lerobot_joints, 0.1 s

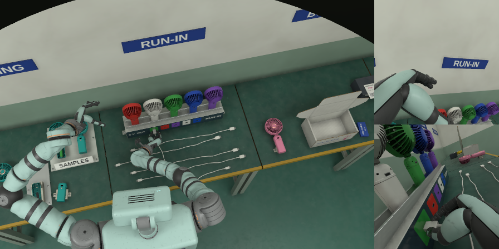R joints 45 -1 -63 41 124 102 -19, 565 -105 55, 91 -5 -42, -10 -99 -9, 3, tips 11 28 103, 14 51 106, 6 37 52. L joints 87 73 -43 114 107 -69 115, 457 98 599, 9 -80 -59, -99 -12 1, 81, tips 13 10 103, 18 -89 104, 3 -89 105. Torso joints 372. Base. Camera -215 -59 1894, 39 -11 -91, -23 -97 2
{"right_j1.pos": 45.5, "right_j2.pos": -0.9, "right_j3.pos": -62.7, "right_j4.pos": 40.8, "right_j5.pos": 124.0, "right_j6.pos": 101.9, "right_j7.pos": -19.3, "right_grip.pos": 4, "right_thumb_x.pos": 10.7, "right_thumb_y.pos": 28.5, "right_thumb_z.pos": 103.5, "right_index_x.pos": 14.2, "right_index_y.pos": 51.4, "right_index_z.pos": 105.8, "right_middle_x.pos": 5.5, "right_middle_y.pos": 37.4, "right_middle_z.pos": 52.3, "left_j1.pos": 86.5, "left_j2.pos": 73.3, "left_j3.pos": -43.3, "left_j4.pos": 113.6, "left_j5.pos": 107.3, "left_j6.pos": -69.2, "left_j7.pos": 114.8, "left_grip.pos": 100, "left_thumb_x.pos": 12.7, "left_thumb_y.pos": 10.3, "left_thumb_z.pos": 103.3, "left_index_x.pos": 17.8, "left_index_y.pos": -89.0, "left_index_z.pos": 104.3, "left_middle_x.pos": 3.4, "left_middle_y.pos": -89.5, "left_middle_z.pos": 105.3, "t1.pos": 371.8, "forward.pos": 0.0, "left.pos": 0.0, "turn_left.pos": 0.0}

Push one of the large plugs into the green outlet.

{"right_j1.pos": 46.0, "right_j2.pos": -1.4, "right_j3.pos": -62.4, "right_j4.pos": 39.3, "right_j5.pos": 124.4, "right_j6.pos": 100.6, "right_j7.pos": -18.6, "right_grip.pos": 0, "right_thumb_x.pos": 14.2, "right_thumb_y.pos": 38.5, "right_thumb_z.pos": 100.5, "right_index_x.pos": 15.2, "right_index_y.pos": 39.4, "right_index_z.pos": 101.8, "right_middle_x.pos": 5.5, "right_middle_y.pos": 37.5, "right_middle_z.pos": 52.2, "left_j1.pos": 86.5, "left_j2.pos": 73.2, "left_j3.pos": -43.3, "left_j4.pos": 113.3, "left_j5.pos": 107.2, "left_j6.pos": -69.1, "left_j7.pos": 114.6, "left_grip.pos": 100, "left_thumb_x.pos": 12.7, "left_thumb_y.pos": 10.2, "left_thumb_z.pos": 103.3, "left_index_x.pos": 17.8, "left_index_y.pos": -89.0, "left_index_z.pos": 104.3, "left_middle_x.pos": 3.4, "left_middle_y.pos": -89.4, "left_middle_z.pos": 105.3, "t1.pos": 371.9, "forward.pos": 0.1, "left.pos": 0.1, "turn_left.pos": 0.0}
